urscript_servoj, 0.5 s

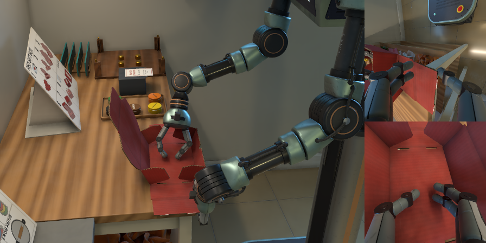R joints 7 -10 64 30 -62 -8, 471 -19 21, 19 58 -79, 98 -12 15, 25, tips 0 -19 143, 12 24 146, -12 21 145. L joints 4 16 64 56 -76 -111, 412 226 16, 3 -62 -79, 4 79 -62, 45, tips 0 31 145, 12 -31 147, -12 -30 146. Torso joints 915. Base. Camera 554 1179 834, -8 -86 -50, -100 10 0
servoj([0.1179, -0.1701, 1.1246, 0.5165, -1.0751, -0.1401]) # right
rq_move(205) # right
set_thumb([0.000, -0.019, 0.143]) # right
set_index([0.012, 0.024, 0.146]) # right
set_middle([-0.012, 0.021, 0.145]) # right
servoj([0.0734, 0.2738, 1.1185, 0.9788, -1.3319, -1.9327]) # left
rq_move(164) # left
set_thumb([0.000, 0.031, 0.145]) # left
set_index([0.012, -0.031, 0.147]) # left
set_middle([-0.012, -0.030, 0.146]) # left
set_torso([0.915])
set_base([0.000, 0.000, 0.0000])

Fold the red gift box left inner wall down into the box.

servoj([0.1252, -0.1649, 1.0905, 0.5207, -1.0664, -0.1439]) # right
rq_move(190) # right
set_thumb([0.000, -0.025, 0.145]) # right
set_middle([-0.012, 0.024, 0.147]) # right
servoj([0.0138, 0.2708, 1.3606, 0.9493, -1.4248, -1.7684]) # left
set_thumb([0.000, 0.032, 0.146]) # left
set_index([0.012, -0.031, 0.146]) # left
set_middle([-0.012, -0.031, 0.146]) # left
set_base([0.000, 0.000, 0.0002])
